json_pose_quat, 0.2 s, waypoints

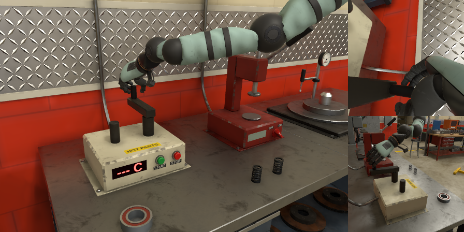R 453 -562 1115, -44 -53 -73, 77 -64 0, 33, tips 16 25 124, 23 73 125, 5 73 125, -13 70 122, -33 70 109. Camera 826 332 1367, -48 -80 -35, -86 51 1
{"arm": {"position": [0.453, -0.562, 1.115], "rotation": [0.157, 0.842, 0.394, -0.334], "gripper": 0.033, "thumb": [0.016, 0.025, 0.124], "index": [0.023, 0.073, 0.125], "middle": [0.005, 0.073, 0.125], "ring": [-0.013, 0.070, 0.122], "little": [-0.033, 0.070, 0.109]}}

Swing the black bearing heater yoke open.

{"arm": {"position": [0.461, -0.551, 1.135], "rotation": [0.159, 0.840, 0.398, -0.333], "gripper": 0.046, "thumb": [0.015, 0.016, 0.125], "index": [0.023, 0.080, 0.125], "middle": [0.005, 0.079, 0.126], "ring": [-0.014, 0.078, 0.122], "little": [-0.035, 0.079, 0.109]}}
